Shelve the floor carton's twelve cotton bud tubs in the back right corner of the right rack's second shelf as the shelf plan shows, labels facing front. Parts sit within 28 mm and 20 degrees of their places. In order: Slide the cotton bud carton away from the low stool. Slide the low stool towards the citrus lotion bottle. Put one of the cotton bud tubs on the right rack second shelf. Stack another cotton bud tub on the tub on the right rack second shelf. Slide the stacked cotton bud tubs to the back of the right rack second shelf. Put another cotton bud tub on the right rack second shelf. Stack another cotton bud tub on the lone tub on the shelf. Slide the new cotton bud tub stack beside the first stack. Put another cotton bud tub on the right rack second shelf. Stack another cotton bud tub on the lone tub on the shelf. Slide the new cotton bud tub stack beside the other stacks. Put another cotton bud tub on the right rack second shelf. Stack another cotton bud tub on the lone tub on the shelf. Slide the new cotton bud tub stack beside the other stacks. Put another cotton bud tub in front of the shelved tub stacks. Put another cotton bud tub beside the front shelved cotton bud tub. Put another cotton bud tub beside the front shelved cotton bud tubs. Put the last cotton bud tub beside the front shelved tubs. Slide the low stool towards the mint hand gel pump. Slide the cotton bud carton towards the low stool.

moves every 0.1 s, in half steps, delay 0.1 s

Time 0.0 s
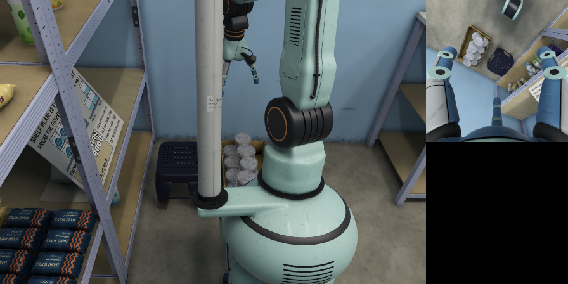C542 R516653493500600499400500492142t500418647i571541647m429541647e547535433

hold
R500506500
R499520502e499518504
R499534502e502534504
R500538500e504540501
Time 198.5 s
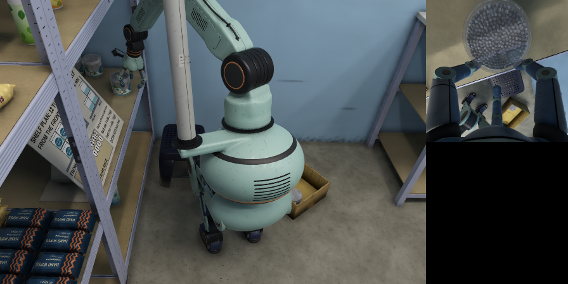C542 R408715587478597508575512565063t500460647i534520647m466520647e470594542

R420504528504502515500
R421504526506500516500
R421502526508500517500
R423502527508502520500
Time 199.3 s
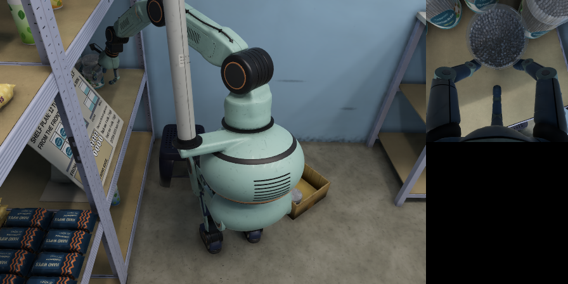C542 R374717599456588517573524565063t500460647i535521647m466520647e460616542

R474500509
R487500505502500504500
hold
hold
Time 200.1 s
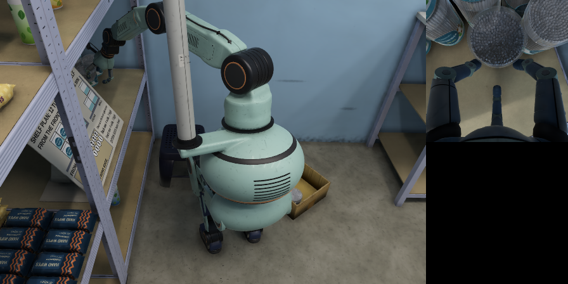C542 R369717601452586519571526565063t500460647i535520647m466520647e459621542

R591492470491498477500t500472500i524514500m475514500
R609488466491498474500t500476499i521512499
R619488465491498474500t500486499
R624494464490500479500i505503499m495503499
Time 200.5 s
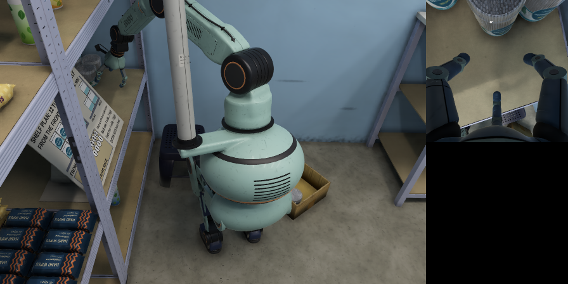C542 R388716595464592514574519565112t500435647i555532648m445532647e464605542

R624506464488500482500
R622524470484504484500
R622542475484508489500
R620554481484510491500
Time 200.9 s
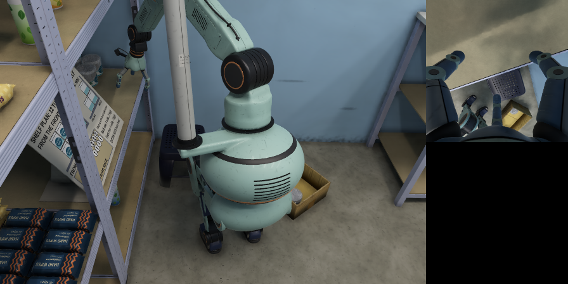C542 R415717587476597506576515563122t500431647i560535647m440534647e473592543

R615560485485512494500
R616566487483516496500
R613566488486518495500
R613566488489518495500
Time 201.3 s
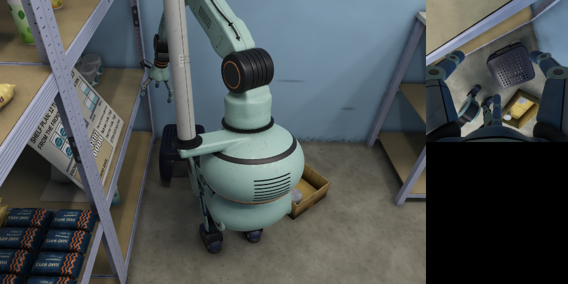C542 R441730583480598497583519553122t500430647i560535647m440534647e482594550

R613564488491518496500
R613564488491520496500
R614564486492520494500
R613562483493520493500
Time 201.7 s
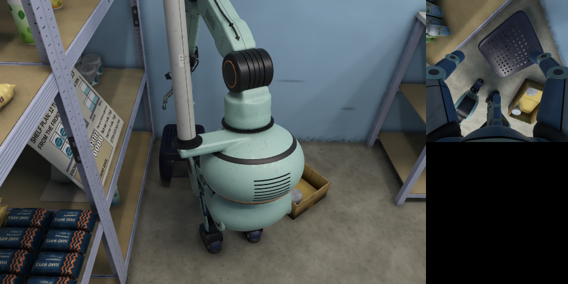C542 R466744579482598492590520539122t500430647i560535647m440534647e491601559

R614562479493520493500
R613564473493518493500
R611562472493518493500
R613560471493520493500
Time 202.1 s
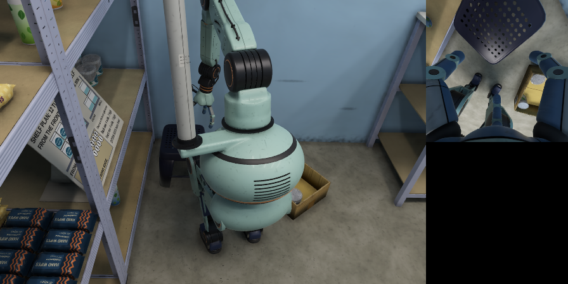C542 R491758575484598488595518524122t500430647i560535647m440534647e503611566

R614560469495520494500
R613556471495520494500
R617554471497522493500
R615552475500524493500
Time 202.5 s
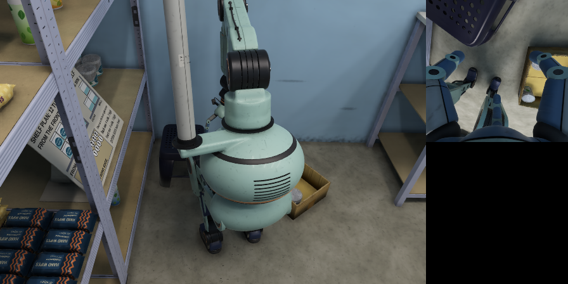C542 R516771568486598486599515508122t500430647i560535647m440534647e519623571

R616552473500524493500
R620550474500524493500
R621546476503526492500
R620544478506526492500
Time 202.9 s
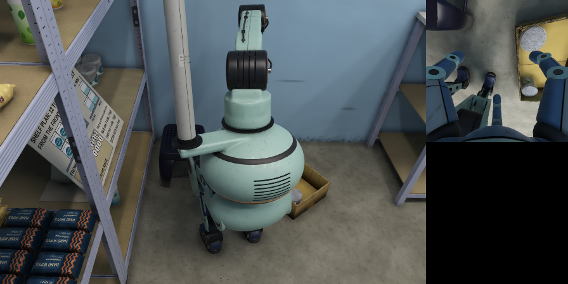C542 R541783562488599487599510489122t500430647i560535647m440534647e539634571

R619544475506524492500
R619544472506524492500
R618544470507524490500
R615548463507524490500
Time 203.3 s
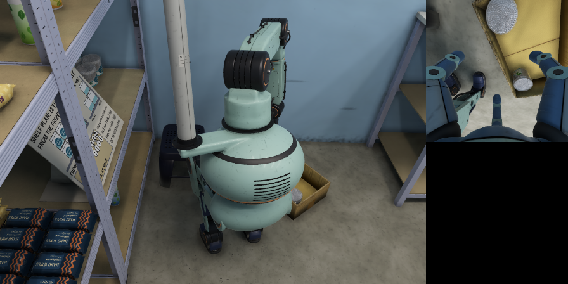C542 R568792556491599493595506471122t500430647i560535647m440534647e560644565

R608554460507522490500
R596562459507520490500
R574564463506514492500
R545556477502508494500
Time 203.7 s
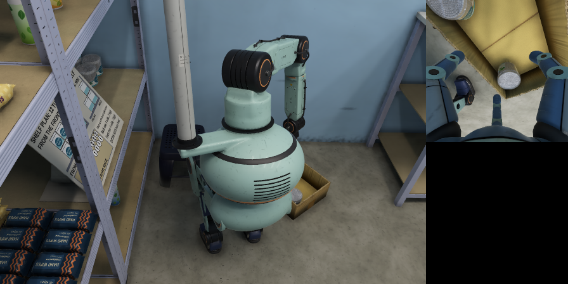C542 R591805546497600499589502455122t500430647i560535647m440534647e577656553

R520542492501504496500
R507524500
hold
hold
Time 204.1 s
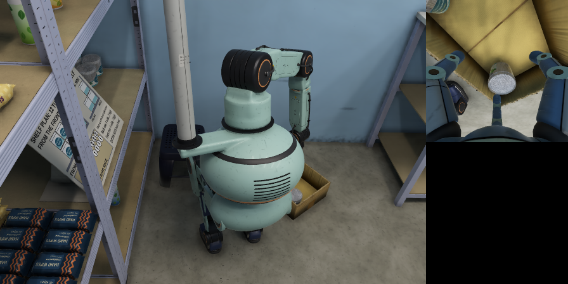C542 R597814543500600500587500451122t500430647i560535647m440534647e580666548

hold
hold
hold
B495501500
